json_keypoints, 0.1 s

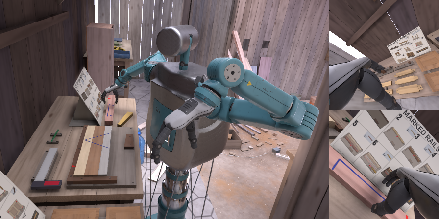R 85 -723 70, 0 0 -100, 91 -42 0, 65, tips 15 7 124, 21 86 125, 4 87 125. L 387 435 445, 0 0 -100, -100 0 0, 96, tips 15 12 123, 21 -106 124, 4 -106 125. Base. Camera 726 848 788, -53 -74 -41, -83 54 9
{"right": {"points": [85.1, -722.9, 189.6, 46.6, -705.4, 69.6, 123.4, -740.7, 69.5], "thumb": [14.6, 6.9, 124.2], "index": [20.7, 86.1, 125.2], "middle": [4.0, 86.9, 125.3]}, "left": {"points": [387.4, 435.2, 564.6, 329.2, 435.0, 444.7, 445.2, 435.0, 444.5], "thumb": [15.1, 12.0, 123.1], "index": [21.2, -105.6, 124.2], "middle": [4.1, -106.2, 125.3]}, "base": [0.0, 0.0, 0.000]}

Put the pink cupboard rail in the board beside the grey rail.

{"right": {"points": [85.2, -722.9, 185.1, 46.5, -705.4, 65.1, 123.4, -740.7, 65.0], "thumb": [14.7, 7.5, 124.7], "index": [20.6, 86.0, 125.2], "middle": [3.7, 86.4, 125.4]}, "left": {"points": [387.2, 435.2, 564.7, 329.1, 435.0, 444.8, 445.1, 435.0, 444.6]}, "base": [-0.1, -0.1, 0.000]}
